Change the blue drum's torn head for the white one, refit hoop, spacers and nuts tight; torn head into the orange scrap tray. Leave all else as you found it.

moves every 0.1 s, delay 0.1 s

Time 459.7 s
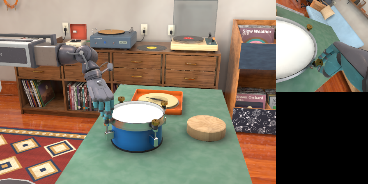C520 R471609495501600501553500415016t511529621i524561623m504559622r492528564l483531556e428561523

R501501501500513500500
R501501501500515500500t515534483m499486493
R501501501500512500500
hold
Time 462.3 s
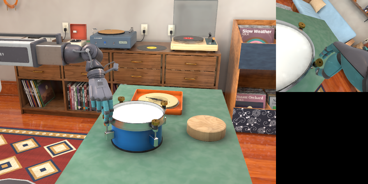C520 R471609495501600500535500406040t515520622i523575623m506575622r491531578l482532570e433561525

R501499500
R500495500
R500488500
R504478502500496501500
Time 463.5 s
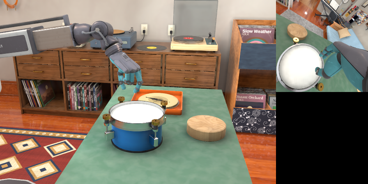C520 R495587509499600501588501453040t515520622i523575623m507575622r491531578l482532570e443543524

R542501526501466499500
R543505526501466499500
R543510526501467499500
R541516525501469499500
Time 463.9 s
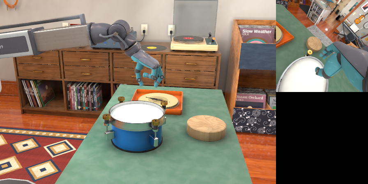C520 R513587520499600500600501501040t515520622i523575623m507575622r491531578l482532570e459542522

R537523522501471499500
R527528517501477499500
R515528509501484500500
R506521504501490500500
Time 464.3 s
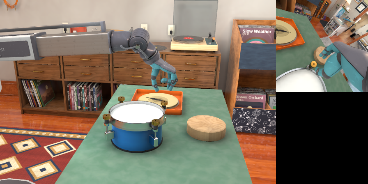C520 R526596529499600500593501538040t515520622i523575623m507575622r491531578l482532570e476548520

R502510501
hold
R500502500500500500500
hold
R500505500
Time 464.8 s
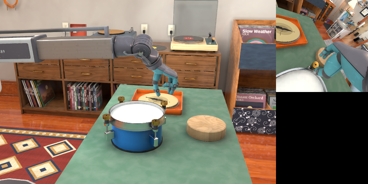C520 R527600529499600501590500544040t515520622i523575623m507575622r491531578l482532570e479553519

R501510499
R501515499
R501518499
R501518499
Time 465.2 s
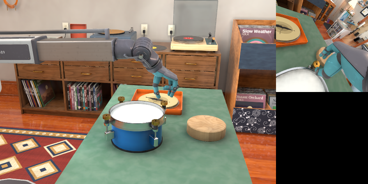C520 R527603529499600501590500544040t515520622i523575623m507575622r491531578l482532570e480556518

R501516499
R501511500
hold
R500502500
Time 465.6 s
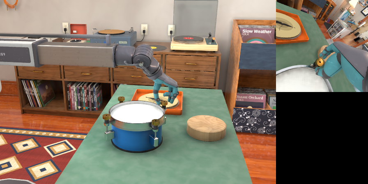C520 R527609529499600501590500544040t515520622i523575623m507575622r491531578l482532570e480561518

Rt500501500i500499500m500499500
Rt500505500i500496500m500496500
hold
Ri500496500m500496500
Rt500504500i500496500m500496500
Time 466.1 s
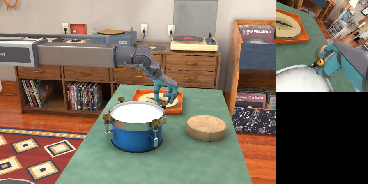C520 R527609529499600501590500544034t515523622i523572623m506572622r491531578l482532570e480562518

Ri500496500m500496500
Rt500504500i500496500m500496500
Rt500501500i500495500m500496500
Rt500499500m500496500
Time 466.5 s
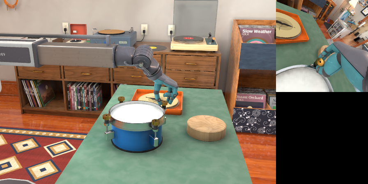C520 R527609529499600501590500544027t515526622i523568623m506568622r491531578l482532570e480561518

Ri500495500m500496501
Ri500499500m500496500
Rm500496500
Rm500494500
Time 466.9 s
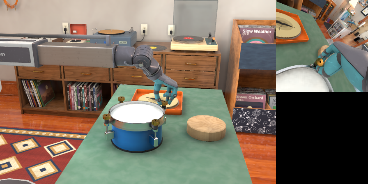C520 R528609529499600501590500544024t515525622i524565623m506562623r491531578l482532570e480561518

Rt501507499i500495499m500497499
Rt502516496i499491498m499493497r500499496l501500497
Rt503523492i498487497m499490494l501499496
Rt503525490i498486496m499488494r500499496l502499496
Rt503525491i498485496m500488495r500499496l502499496
Ri498484496r500499496l502500496
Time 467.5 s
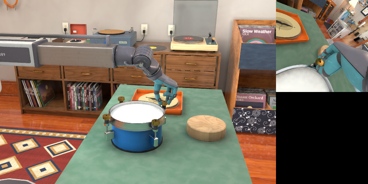C520 R527610529499600501590500544018t515528622i524563623m506560622r492530575l483531566e480562518

Rt502524491r500499496l501499496
R500501501t503526489m499488494r500499496l501499496
R500501501500501500500t503531486i496482495m499486493r500499496l500499496
R500501500500509500500t504535484i496480494m498484492r500499496
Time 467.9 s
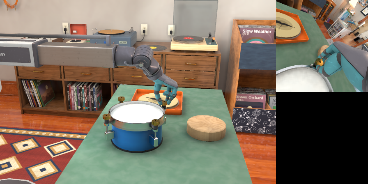C520 R528609529499600501590500543018t515528622i525562623m507559622r492529571l484530561e480561518

R500501500500518500500t504535483r500499496
R500501500499523500500r500500496l500501499
R500501500499524500500t506532485i497483494m502489494r500500496l500501499
R500501499500524500500t508525490i497487496m503492496l500501499
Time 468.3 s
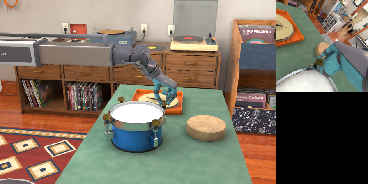C520 R528609529499600501597500522016t511529622i525561623m503557622r492528567l483530558e477561523

R500501499500523500500r500500497
R500501500499523501500t510524490m500489495
R499501500499524501500t512528488i496486496m499487494r500501497
R499501500500524500500t514531486i496484495m499485493
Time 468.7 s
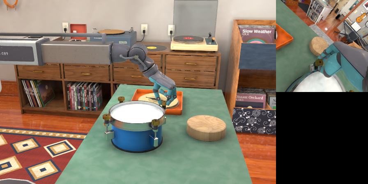C520 R528609528499600501599501488016t508530621i525560622m506560622r492528565l483531556e475561531

R500501500500523500500t515533484i495481494m500485493
R500501500500518500500t517533484m500486493
R500501500500512500500t518533483i496481493
R500501503500508500500m499491495
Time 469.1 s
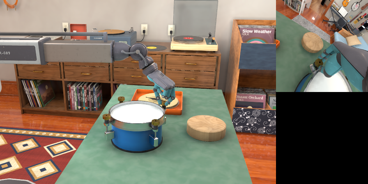C520 R527610527500600501591500458012t508531621i522560622m507555621r492529564l483531556e475562537

R500501503500508500500t517533483m500494497
R501501502500508500500t516531484i495479492m500496498
R501501501500509500500t516530484i494477491m499500500
R501501501500514501500
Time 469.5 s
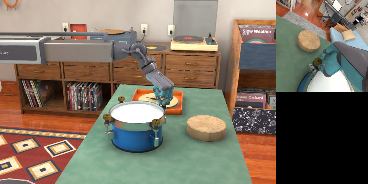C520 R527610527501600501585500447007t509534620i524561623m506549618r492529564l483531556e476562540

R501501502500519501500t516527486i501481493m500495497
R502500503500516500500t505522489i497484494m500490496
R500501502500511500500t501514494i497487495
R500501501500508500500t502514493
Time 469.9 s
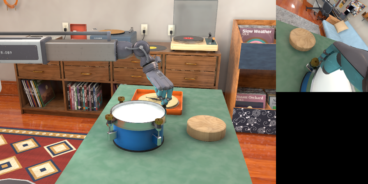C520 R526610526501600501571500429000t517549614i522554621m505547617r492529564l483531556e478562544

R499501500500508501500t502513494i499485494m500493497
R499501500500507501500t498489507i500505501m502508505r499502514l499501515
R500501501500508500500t498491508m501507506
R500501501500514500500
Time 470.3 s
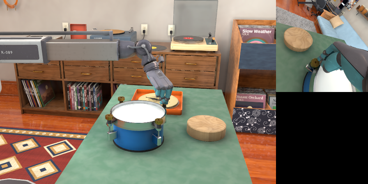C520 R526609526501600501562500421000t517552615i526552620m505544617r492529566l483531558e480562546

R500501500500498500500t499496503i497492498m500505503r500501503l500501504
Rt500507495i496483494m500498498r500499497l501500498
Rt502517488i495478491m499492494r500499496l502499496
Rt503518488r500499496
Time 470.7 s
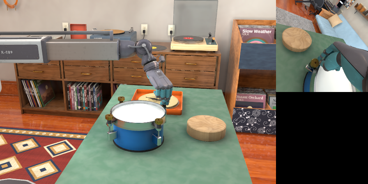C520 R526609526502600501560500420000t517550618i524557622m505546620r492531577l482532570e480561547

Ri495481492m499494496r500499496l502500496
Rt501515489i495484493m499496497l501500497
Rt499502496i497494498m499506501r500500499l501500500
Rt497480503i499511502m500521505r500501503l500501502
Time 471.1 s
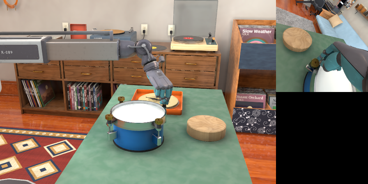C520 R526609526501600501560500420000t517551617i526554621m506543618r492530573l483531564e481561547

Rt497466505i499524503m501528506l500500503
Rt497466505i501523502m500531506r500501503
Rt499468505i499516501m500520502r500501503l500500502
Rt502477502l500501503
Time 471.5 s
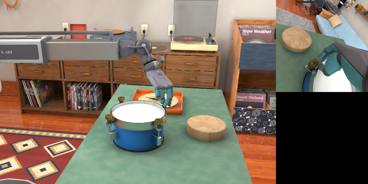C520 R526609526501600501560500420025t513531619i526573624m506568623r492531576l483531567e481561546

Rt501492501l499502504
R500500500t501502500m500501500
R500495500t500506500i500499500
R500489500
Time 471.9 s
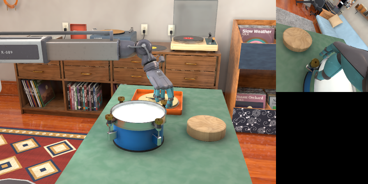C520 R526609526501600501560500420052t515512622i524579624m506578623r492531578l482532570e481561547

R500486500t500503500i499499499m501499500
R501486500
R501487500
R500488500
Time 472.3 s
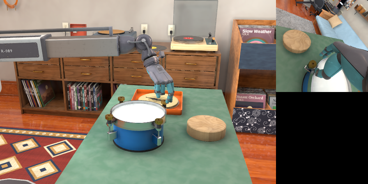C520 R526603526501600501560500420046t515517622i524578623m506578623r492532578l482533571e481556547

R500493500
hold
hold
Rt500498500m500499500
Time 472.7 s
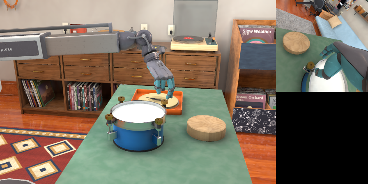C520 R526600526501600501560500420046t515517622i524578623m507577623r492532578l482533571e481553547

R500500500500497500500t500502500i500497500m500498500
R501499501500493500500i500498500r500500499
R501499503500488500500t501514497i500493499m499492498r500499496l501499498
R502499505500484500500t500501500i500499500m500499500r500500499l501500500
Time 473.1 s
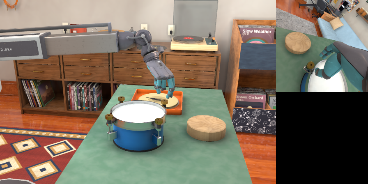C520 R526599527501600501566500425042t515518622i524576623m507575623r492532578l482533571e480553546

R502500507500481501500t500503500i500499501m500498500
R502501507500478501500t500495502i500502501m500503501
R502501506500479500500m500502500l500500501
R502501505500483499500m500502500
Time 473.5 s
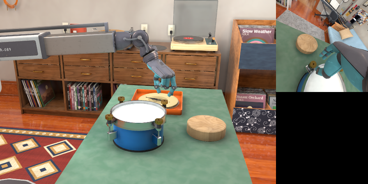C520 R527599530500600500585500447038t515521622i524574623m506573623r492532578l482532570e477552543

R501502504500487500500
R500504503500491500500
R501503501500495500500
hold
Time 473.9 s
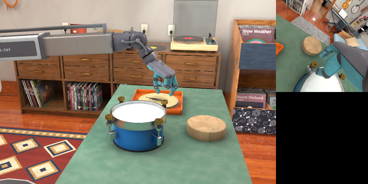C520 R528600531500600500593500463040t515520622i524575623m506575623r492532578l482532570e475553540

R500501500
hold
R500502500
R500507500
R500512500
